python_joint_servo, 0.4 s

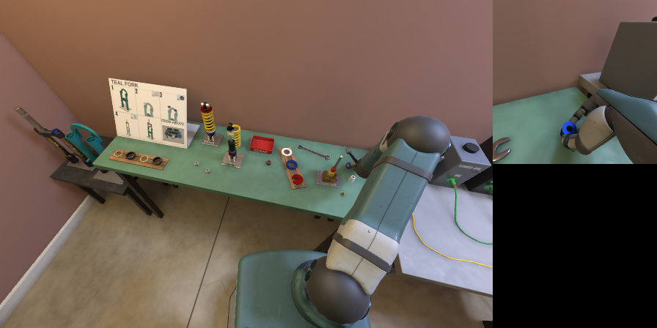R joints 32 55 101 -22 43, 614 -312 22, 45 20 -87, 41 -91 0, 12, tips 15 26 124, 16 62 125, 6 44 66. Torso joints 655. Base. Camera 14 176 798, 60 3 -80, 4 -100 0
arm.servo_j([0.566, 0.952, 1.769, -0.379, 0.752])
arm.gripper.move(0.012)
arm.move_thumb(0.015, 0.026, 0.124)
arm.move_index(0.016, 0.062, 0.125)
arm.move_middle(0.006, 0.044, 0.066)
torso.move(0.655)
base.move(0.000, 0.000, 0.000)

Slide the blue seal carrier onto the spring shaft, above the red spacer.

arm.servo_j([0.559, 0.769, 1.902, -0.330, 0.751])
arm.gripper.move(0.000)
arm.move_thumb(0.016, 0.036, 0.122)
arm.move_index(0.017, 0.053, 0.122)
arm.move_middle(0.006, 0.044, 0.064)
